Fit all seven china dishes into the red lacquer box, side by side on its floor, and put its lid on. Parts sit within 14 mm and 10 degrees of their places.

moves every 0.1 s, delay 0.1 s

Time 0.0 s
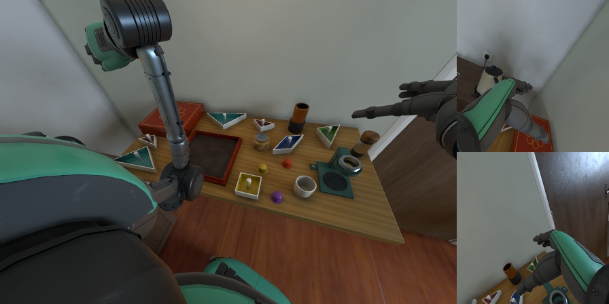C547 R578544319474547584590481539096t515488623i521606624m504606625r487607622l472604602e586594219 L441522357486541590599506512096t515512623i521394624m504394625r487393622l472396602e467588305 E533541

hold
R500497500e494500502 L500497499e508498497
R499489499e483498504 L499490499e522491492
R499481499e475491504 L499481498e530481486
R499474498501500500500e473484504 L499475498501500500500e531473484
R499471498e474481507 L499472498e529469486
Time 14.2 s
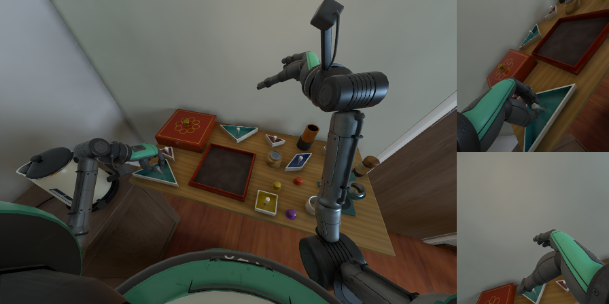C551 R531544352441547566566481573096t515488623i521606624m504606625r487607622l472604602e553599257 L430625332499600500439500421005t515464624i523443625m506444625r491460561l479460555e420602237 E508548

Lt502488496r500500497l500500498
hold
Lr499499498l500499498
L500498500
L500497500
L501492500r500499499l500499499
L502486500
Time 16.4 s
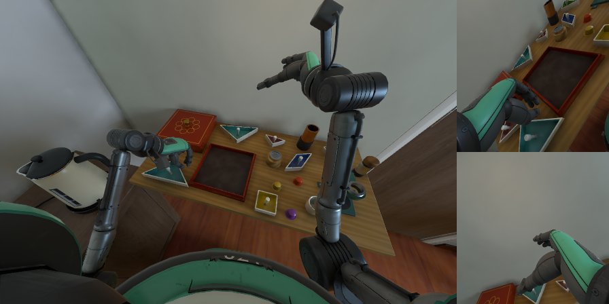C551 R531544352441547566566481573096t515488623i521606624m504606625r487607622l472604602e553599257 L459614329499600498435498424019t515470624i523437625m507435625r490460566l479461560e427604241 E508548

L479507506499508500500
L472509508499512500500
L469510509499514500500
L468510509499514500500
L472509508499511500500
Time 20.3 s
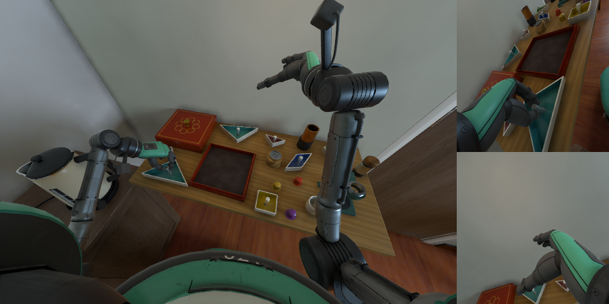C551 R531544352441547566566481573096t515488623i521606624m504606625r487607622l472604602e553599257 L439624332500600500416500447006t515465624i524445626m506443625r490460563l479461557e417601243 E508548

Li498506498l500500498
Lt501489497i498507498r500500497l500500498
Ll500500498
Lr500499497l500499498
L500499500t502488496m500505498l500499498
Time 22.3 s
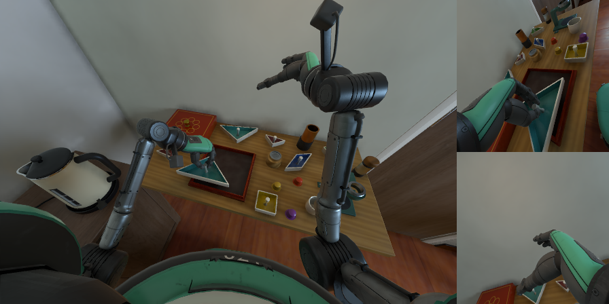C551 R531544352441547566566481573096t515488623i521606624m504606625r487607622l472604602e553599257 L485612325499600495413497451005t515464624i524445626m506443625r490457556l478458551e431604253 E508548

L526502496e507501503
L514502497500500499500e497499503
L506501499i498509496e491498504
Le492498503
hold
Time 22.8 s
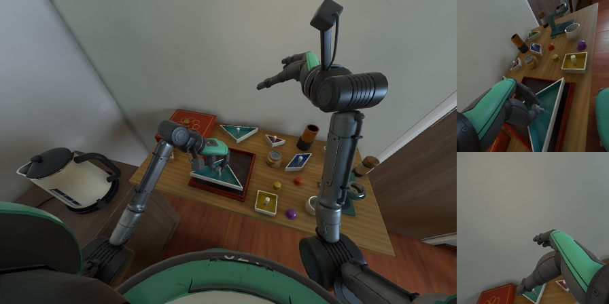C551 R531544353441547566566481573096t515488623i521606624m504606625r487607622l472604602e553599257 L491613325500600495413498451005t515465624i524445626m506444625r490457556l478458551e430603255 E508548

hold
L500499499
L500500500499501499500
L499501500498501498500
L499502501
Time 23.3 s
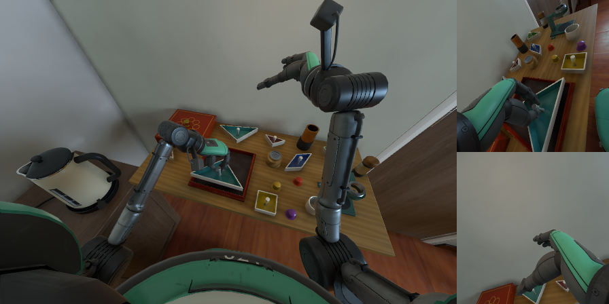C551 R531544353441547566566481573096t515488623i521606624m504606625r487607622l472604602e553599257 L491614325502600494413498452005t515465624i524445625m506444625r490457556l478458551e430603254 E508548

L500503500499501498500
L500503500
L500504500
L500504500
L500504500
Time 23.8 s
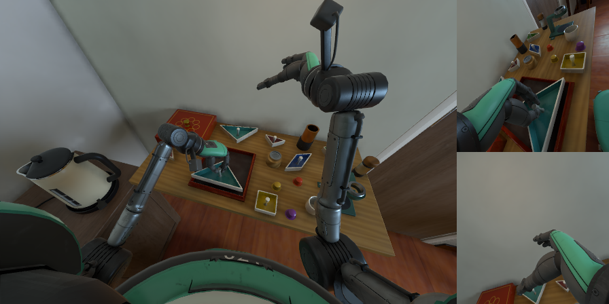C551 R531544352441547566566481573096t515488623i521606624m504606625r487607622l472604602e553599257 L491617325503600493412500452005t515465624i524445625m506444625r490457556l478458551e430603253 E508548

L500503500
L500503500
L500504499
L500504499
L500503498
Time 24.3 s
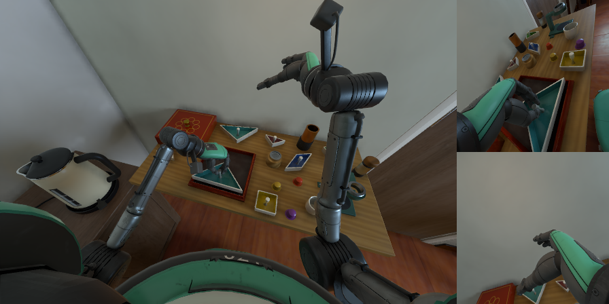C551 R531544352441547566566481573096t515488623i521606624m504606625r487607622l472604602e553599257 L491619325503600493412500452005t515465624i524445625m506444625r490457556l478458551e430604252 E508548

L499503498
L499503497
L499503498
L499503498
L499504498
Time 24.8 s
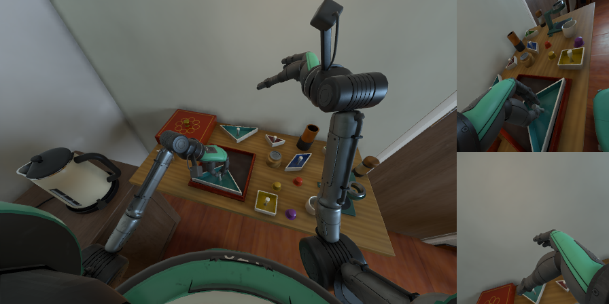C551 R531544352441547566566481573096t515488623i521606624m504606625r487607622l472604602e553599257 L491622324503600493412500452005t515465624i524445625m506444625r490457556l478458551e429604250 E508548

L500504499
L500503499
L500501500
hold
L500500500
hold
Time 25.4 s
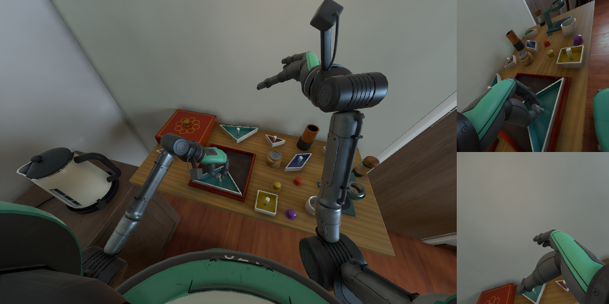C551 R531544352441547566566481573096t515488623i521606624m504606625r487607622l472604602e553599257 L491623323503600493412500452008t515466624i524444626m507443625r490457556l478458551e429604249 E508548

L500501500t501490497i498507497m500504498
Lt500497499i499502499m500501499
L500500499t500501500i500499500m500499500
Lt500501500i500499500m500498500
L500500500t500502500i500498500m500498500
Lt500502500i500498500m500497500
Lt500506500i500493500m500494501r500501501l500501501
Lt500508500i500488500m500491501r500503503l500500503
Lt500506500i500490500r500500505l500502505
Lr500501504l500501503
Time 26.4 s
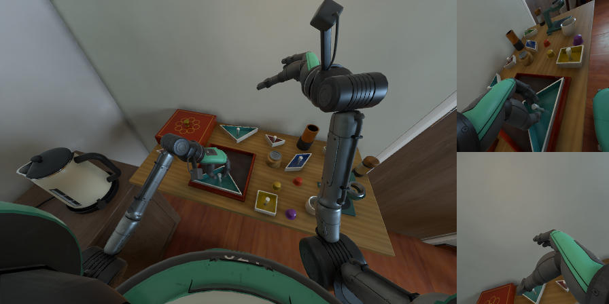C551 R531544353441547566566481573096t515488623i521606624m504606625r487607622l472604602e553599257 L491623323503600493412500452027t515474624i524432625m507433626r490459560l478460555e429604249 E508548

Ri501500500r500489501l500498501 Li499499500r500500506l501502505
Ri502500500m501500500r500458494l502476507 Ll501501503
Ri502500500m502500500r502437467l506446496 Lr500500504l501501503
Rm502500500r503450448l507439468
Rr502477457l505462455 Ll500500501
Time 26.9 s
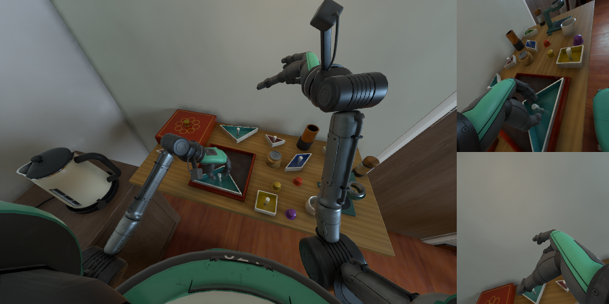C551 R531544353441547566566481573096t515488623i523606624m506606625r490540581l478541586e553599257 L491623323503600493412500452028t515475624i523432625m507432626r490459565l479461559e429604249 E508548

Rl501490466
Rl500501484
Ri501498501r500501495 Lm500499500
R500500500t500506501i500491501m500494500l501500496 L500499500t500501500i500499500
R500501501t500511501i500486501m500488500e508500501 L500498500
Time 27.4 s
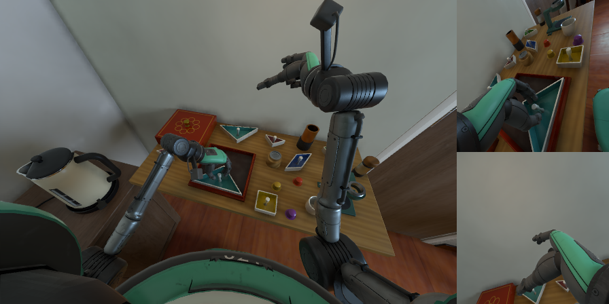C551 R531544353441547566566481573096t515489623i524602625m506605625r490540567l479539561e553599257 L491623323503600493412500452028t515475624i523432625m507431626r490459566l479461559e429604249 E508548

R499505503498498498500t500511501i500488500m500488500e518498504 L499494500
R497511506496496496500t500512500i500490500m500488500e525496506 L499490500
R495517510494493494500t500513500i500489500m500488500e531493508 L495485503498498499500
R494524514492491492500t500512500i500489500m500488500e538489511 L489481508495497498500
R493529517491490490500t500513500i500489500m500488500e540485513 L481480514493495496500
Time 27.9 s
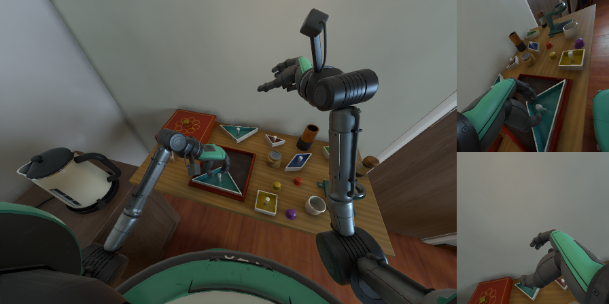C551 R529553357440559554556483581056t515511624i523580626m506583625r490540566l479539559e567596260 L487616326506599489414499450030t515476624i523431625m507431626r490459566l479461559e429603253 E508548

R492532518490489489500t500511500i500488500m500488500e529485513 L473482519490493494500
R491533519490488488500t500510500i500489500m500488500 L467484522488492492500
R489533519491487488500t500509500i500494500m500495500 L464486524488491491500
R489533518492488487500t500502500i500497500m500495500 L462487525488491491500
R490533518493488486500t500503500 L462487525488491491500
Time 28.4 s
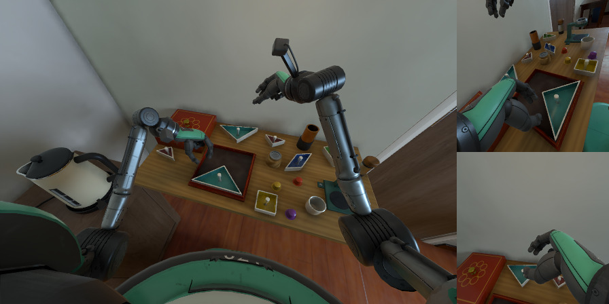C551 R524572366447579530533487593032t515523624i523569626m506570625r490540566l479539559e575589267 L470608337524593471422500437030t515476624i523431625m507431626r490459566l479461559e427600262 E508548

R490533518493488486500i500498499m500498499 L463488525488491490500e485486521
R490533519494488486500t501509498i500495498m500496498r500500498l500500498e500484517 L462488524488491490500e483485520
R489532518495488486500t500501500i500499500m500499500r500500499l500500501e500483518 L462488524489491490500e479483519
R489533518495488486500i500502501m500501501r500500501l500500501e497482518 L462488524489490489500e479482518
R489533518495488486500t499497501r500500501l500500501e496479520 L462488524490490489500
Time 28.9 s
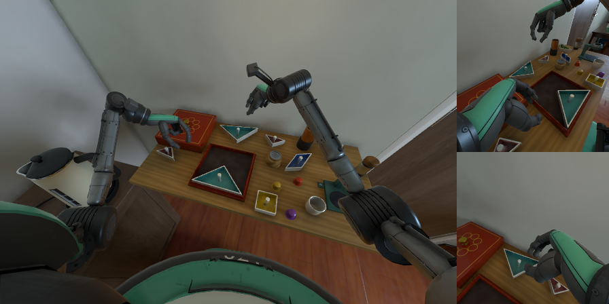C551 R519590376465593510509493599027t515526624i523567625m506568625r490540566l479539560e574580276 L451601349547578459435500424030t515476624i523431625m507431626r490459566l479461559e418592273 E508548

R489533518496488485500e492479519 L462487524491491488500
R489533517498489485500 L464488523491491488500
R488533517498489485500 L465489522492491489500
R488532516499489486500 L470491518493492491500
R489530515500489487500 L477493513495494493500
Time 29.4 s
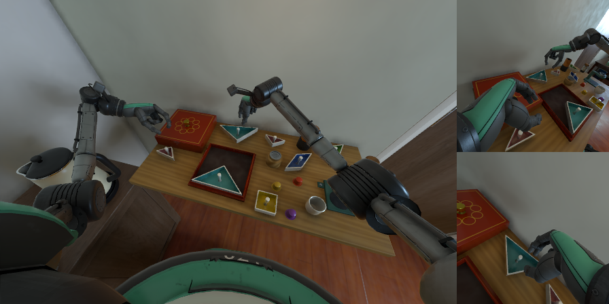C551 R514606384487599501489498599028t515525625i523568626m506569625r490540566l479539560e565571285 L435595360566561457446500416030t515476624i523431625m507431626r490459566l479461559e414582283 E508548

R491526512500491489500 L486496508497497495500
R494520508500494492500 L493498504499498498500
R496513504501497496500 L498498501
R498506501 L500499500500500500500
R499502500
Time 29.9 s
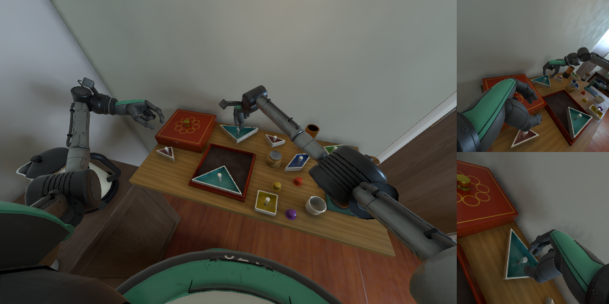C551 R512616388500600500479500598028t515525625i523568626m506569625r490540566l479539560e557567288 L432593362571557458449500414030t515476624i523431625m507431626r490459566l479461559e413579286 E508548

R500501500500500500500
R500500500
hold
R500499500
hold
R500500500t500504500i500496500m500497500
R499504500t500504499i500498499m500499499
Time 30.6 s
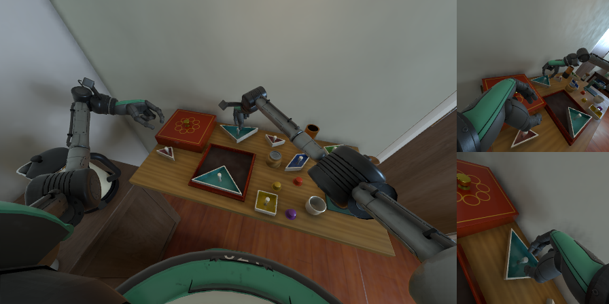C551 R512616388500600500479500598025t515527625i523566626m506567625r490540566l479539560e556567288 L432593362571557458449500414030t515476624i523431625m507431626r490459566l479461559e413579286 E508548

R499509501t501509498i500496499m500496499r500500498l500500499
R499513501t500501500i501500500m500499500r500500499l501500500e498498501
R499513501501500499500t500503500i500498500m500498500l500500499e500497502
R500509500t500507498i499496499m500497499r500501498l500500498e501498501
R500505499t500499500i499500500m501500500r500500501l500500501
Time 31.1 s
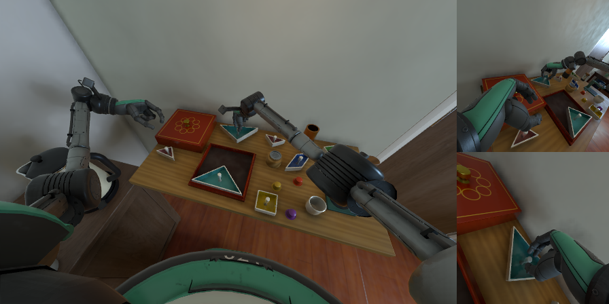C551 R512622388501600501479500598016t515533623i523563625m506564625r490540565l478539558e556566289 L432593362571557458449500414030t515476624i523431625m507431626r490459566l479461559e413579286 E508548

Rt500503500i500498500m500498500r500500501l501500500
R500501500t501506498i500497499m500496499r500500498l501501498
Rt501511497i500494499m500494498l501500497
Rt500495501i501500501m500500501r500500501l500500501
Rt499493502i500503501m500501502
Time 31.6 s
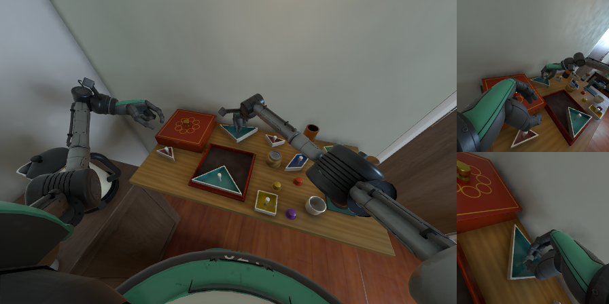C551 R511622388500600501479499598011t516535623i524561625m506561624r490540564l479539558e555566289 L432594362571557458449500414030t515476624i523431625m507431626r490459566l479461559e413579286 E508548

Rt500499501i500501500m500501501r500500502
Rt501509498i499497499m500496499r500500498l500500498
Rt501514496i499493498m500494497r500500497
Rt499501501i500497500m500496500r500500501l500500501
Ri500501500m500500501
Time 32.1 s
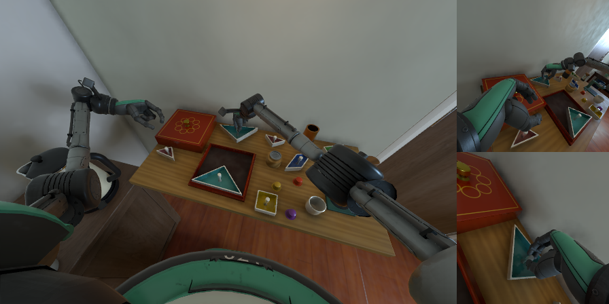C551 R511622388500600501479499598007t516537623i523560625m506559624r490540564l478539557e555566289 L432593362571557458449500414030t515476624i523431625m507431626r490459566l479461559e413579286 E508548

Rt500504499i500499500m500498500r500501500l501500500
Rt501511496i499496499m500496498r500500497l501500497
Rt501507497i500497499m500498498r500500497
Rt501507498i499496499m500495498r500500497l501500498
Rr500500497l500500498
Rt501508498l500500498
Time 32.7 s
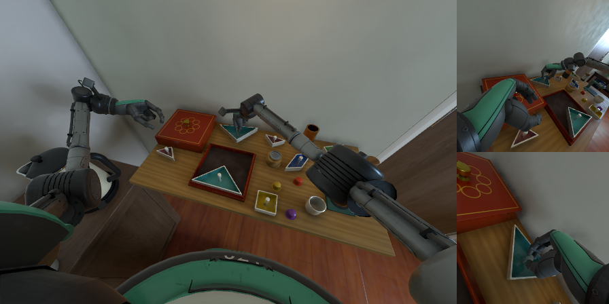C551 R511622388500600501479499598007t515537624i523560625m507559625r490540561l479539555e555566289 L432593362571557458449500414030t515476624i523431625m507431626r490459566l479461559e413579286 E508548

Ri500496499r500500497l500500498
hold
R500499500r500501497l500501498
R500498500
R500494499500499501500
R499488498t501509497i499495499r499501499l500501499
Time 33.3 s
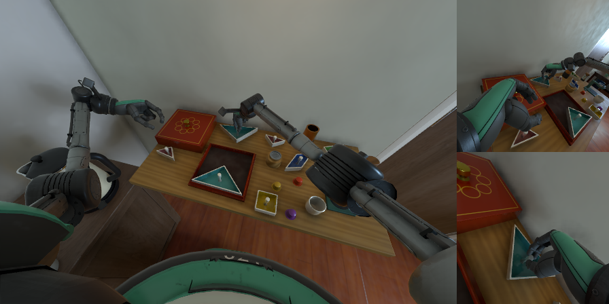C551 R511622388500600501478499598007t516538624i524560625m507559625r490541557l479540552e556567289 L432594362571557458449500414030t515476624i523431625m507431626r490459566l479461559e413579286 E508548

R497481495500496500500t501510497m499495498
R494475491501492500500t501511496i499493498m499494498r499501499l500501499
R491471486501488500500t501512495m499493497r500502499
R489473482500485500500
R487477480500482500500t501512496i498492497m500493497
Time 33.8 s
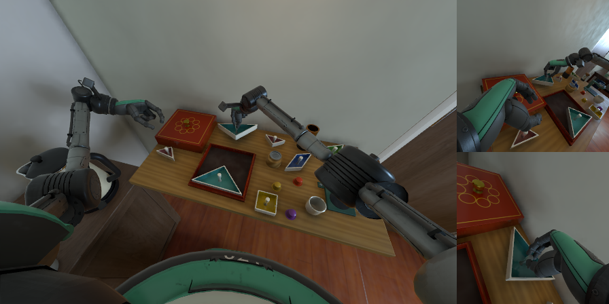C551 R508610383500600502463499593005t516539623i524560626m506558625r490543556l478542551e563567288 L432593362571557458449500414030t515476624i523431625m507431626r490459566l479461559e413579286 E508548

R485483479501481501500
R485488478501481501500
R485492478501481501500
R486495478500481501500
R486498478500480501500
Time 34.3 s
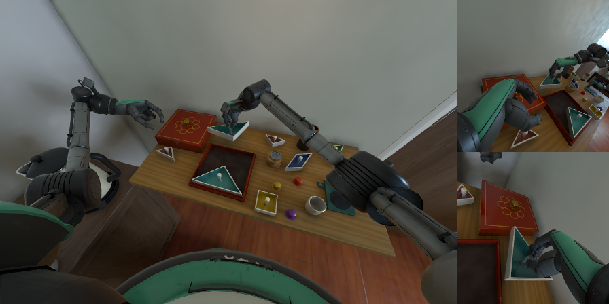C551 R501605373499600504436496577005t516538624i524559625m506558625r490543556l478542551e568570286 L432594362571557458449500414030t515476624i523431625m507431626r490459566l479461559e413579286 E508548

R486499478500480501500
R486500479501481501500
R486501478501481501500
R486503478500481501500
R486503478500481501500
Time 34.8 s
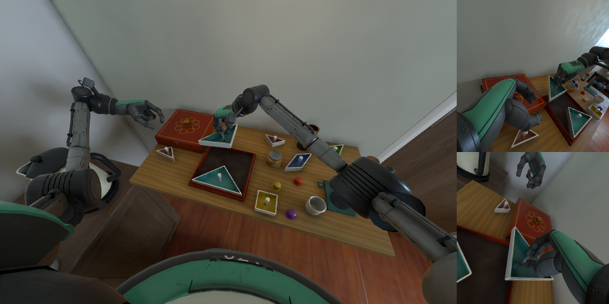C551 R493606361497600504413495550005t516538624i524559625m506558625r490543556l478542551e568572284 L432594362571557458449500414030t515476624i523431625m507431626r490459566l479461559e413579286 E508548

R485504478500481501500
R486504478500481501500
R486504478500481501500
R486504479500481501500
R487504480500482501500
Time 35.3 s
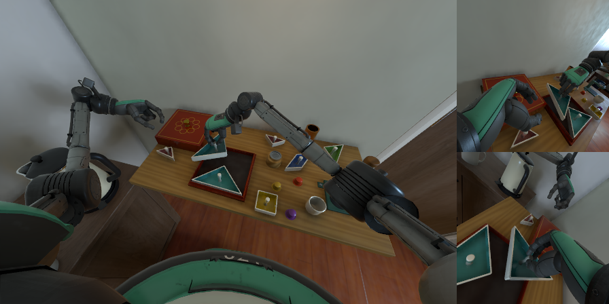C551 R486609350494600503402494517005t516538624i524559625m506557625r490543556l478542551e565574284 L432594362571557458449500414030t515476624i523431625m507431626r490459566l479461559e413579286 E508548

R490503484500486501500
R492503488500490501500
R495502492500493500500
hold
R500498499
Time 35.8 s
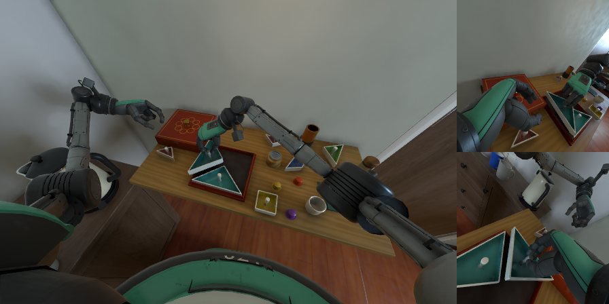C551 R481611343493600502400493496005t516538624i524559625m506558625r490543556l478542551e562574284 L432594362571557458449500414030t515476624i523431625m507431626r490459566l479461559e413579286 E508548

R500498500500500501500
hold
hold
R500498499
hold
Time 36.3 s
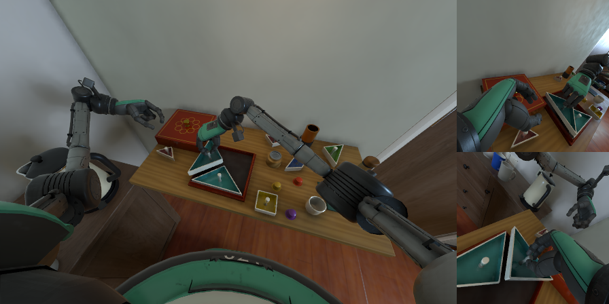C551 R481611343492600502400492496005t516538624i524559625m506557625r490543556l478542551e562574284 L432594362571557458449500414030t515476624i523431625m507431626r490459566l479461559e413579286 E508548

hold
R502499500501498502500
R503500501501497504500
R503500501501497505500
R503501500502497505500
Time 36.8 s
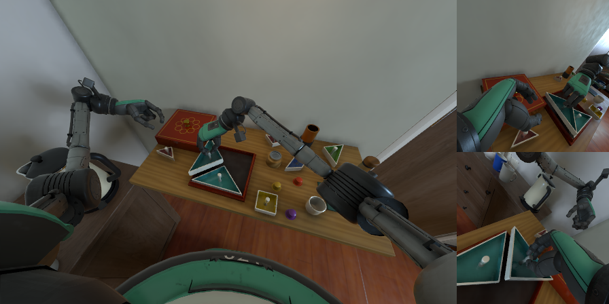C551 R482612344488599503401488492005t516538624i524559625m506557625r490543556l478542551e563575283 L432594362571557458449500414030t515476624i523431625m507431626r490459566l479461559e413579286 E508548

R502502500502497504500e504501499
R501503500
R500504500500499501500
R500504499
R501503498
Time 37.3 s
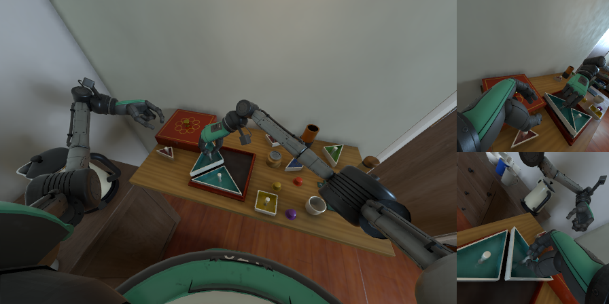C551 R482614344484599504402485489005t516538624i524559625m506557625r490543556l478542551e564576282 L431594362571557458449500414030t515476624i523431625m507431626r490459566l479461559e413579286 E508548

R502502497
R502502496
R501502496
R501503498
R501504499
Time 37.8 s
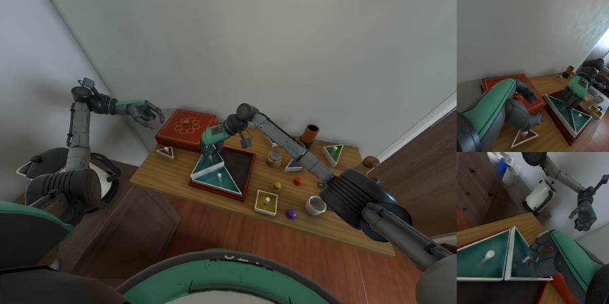C551 R483616343484599504402485489005t516538624i524559625m506557625r490543556l478542551e565578281 L432594362571557458449500414030t515476624i523431625m507431626r490459566l479461559e413579286 E508548

R500504499
R500504499
R500503499
R499503499
R499503499
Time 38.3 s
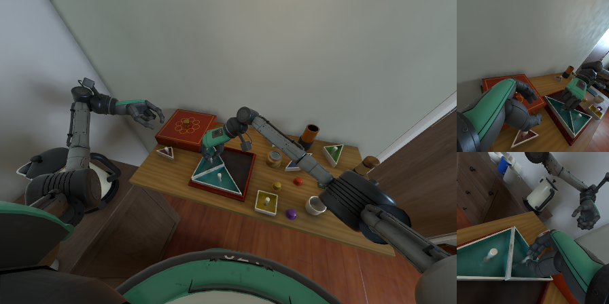C551 R483619342484599504402485489005t516538624i524559625m506557625r490543556l478542551e564578280 L432594362571557458449500414030t515476624i523431625m507431626r490459566l479461559e413579286 E508548

R499504499
R500504500
R500503500
R500502499t500513495m500495498
hold
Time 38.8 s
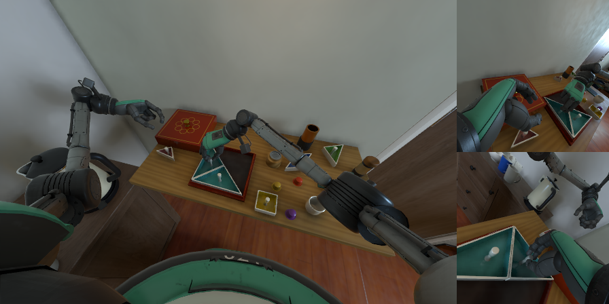C551 R482621343484599504402484489005t516538624i524559625m506557625r490543556l478542551e564579280 L432593362571557458449500414030t515476624i523431625m507431626r490459566l479461559e413579286 E508548

hold
R500499500
hold
hold
R500499500
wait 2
Rt500507498i499495499m500497499
Rt500501500i500499500m500499500
Rt500499500i500501500m500501500
Rt500499500i500502500m500502500
Rt500498500i500502500m500503500
Rt500498500i500503500m500503500
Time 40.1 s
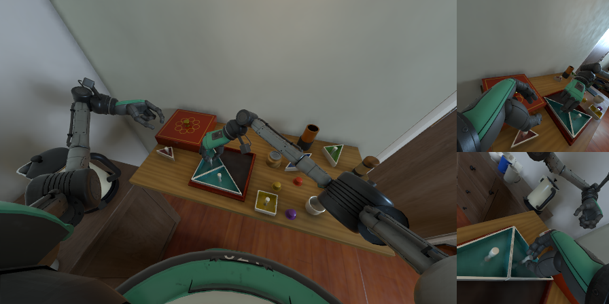C551 R482621343484599504402484489010t516536624i524562626m507560626r490543556l478542551e564579280 L432594362571557458449500414030t515476624i523431625m507431626r490459566l479461559e413579286 E508548

Rt499491500i500507500m500509500r500499502l500499501
Rt499491500r500498506l501498505
Rt499492500r500499504l500499504
R500499500r500498506l500499503
R500495500r500499505l500500502
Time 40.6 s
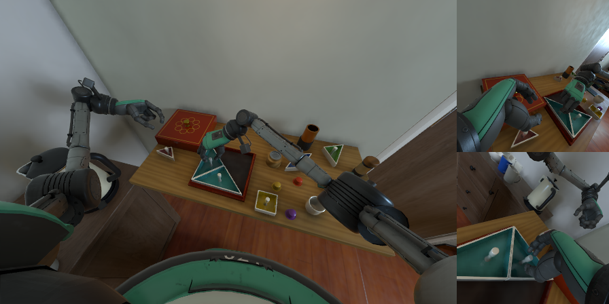C551 R482621343484599504402484489027t515527624i524568626m507569626r490542561l478540555e564579280 L432594362571557458449500414030t515476624i523431625m507431626r490459566l479461559e413579286 E508548

R501489500
R506485500r500500502l501500502
R512482500500499499500r500500501
R523483501l500500502
R534487501500499498500l500500502
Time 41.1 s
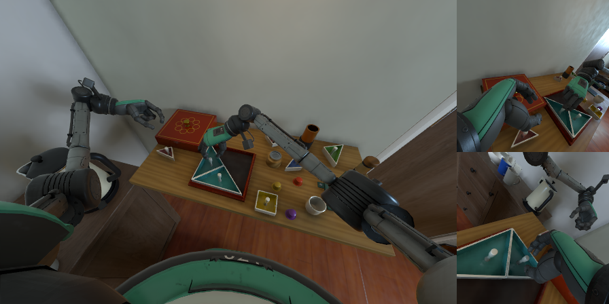C551 R486614342485599504402485488028t515526624i524569626m507569626r490540566l479540558e568577281 L432594362571557458449500414030t515476624i523431625m507431626r490459566l479461559e413579286 E508548

R544494501499499498500
R550498501499498498500
R553500502499498497500
R553500501499498497500
R552500501499498497500
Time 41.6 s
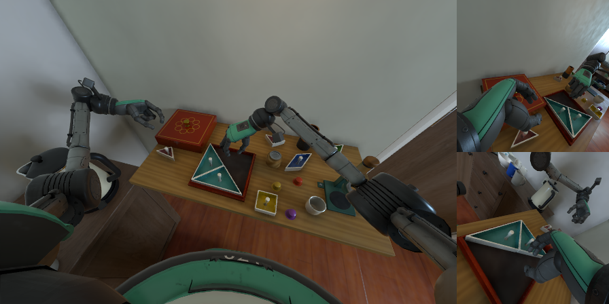C551 R513612343489599503402490486028t515526624i524569626m507569626r490541566l478540559e582576277 L432593362571557458449500414030t515476624i523431625m507431626r490459566l479461559e413579286 E508548

R552500501499498497500
R553500502499498497500
R553500502499498497500e521489494
R553501501499498497500
R553501501499498497500
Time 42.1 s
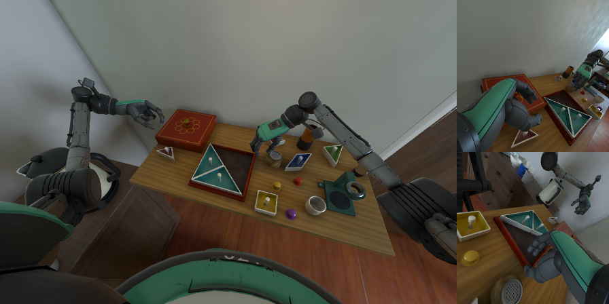C551 R539612344493600502402494483028t515526624i524569626m507569626r490541566l478540559e594572273 L432593362571557458449500414030t515476624i523431625m507431626r490459566l479461559e413579286 E508548

R552501501499498497500
R551500502499498497500
R548503501499499497500
R543506501499499497500
R533508500
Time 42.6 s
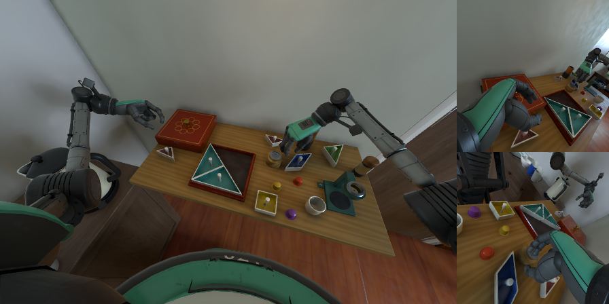C551 R565613344498600501402498480028t515526624i524569626m507569626r490541566l478540559e599568271 L432594362571557458449500414030t515476624i523431625m507431626r490459566l479461559e413579286 E508548

R521508500500499499500
R511507500
R504504500
R501502500500500499500
hold
